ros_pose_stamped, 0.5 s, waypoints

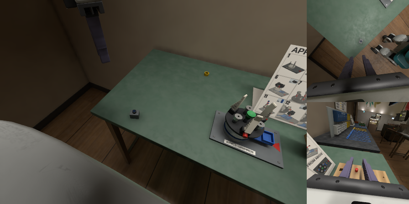R 563 -588 94, 0 -93 -37, -100 0 0, 36. L 400 329 307, 0 0 -100, -61 -79 0, 36. Base. Camera 140 34 512, 59 29 -76, 44 -90 0
right_pose: {position: {x: 0.5629, y: -0.5880, z: 0.0939}, orientation: {x: 0.584, y: -0.586, z: 0.397, w: 0.398}}
right_gripper: {position: 0.0364}
left_pose: {position: {x: 0.4000, y: 0.3286, z: 0.3068}, orientation: {x: -0.947, y: 0.321, z: -0.001, w: 0.000}}
left_gripper: {position: 0.0356}
base: {forward: 0.0000, left: 0.0000, turn_left: 0.000}

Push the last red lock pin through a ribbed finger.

right_pose: {position: {x: 0.5630, y: -0.5874, z: 0.0827}, orientation: {x: 0.587, y: -0.585, z: 0.396, w: 0.396}}
left_pose: {position: {x: 0.3999, y: 0.3288, z: 0.3065}, orientation: {x: -0.947, y: 0.321, z: 0.000, w: 0.000}}
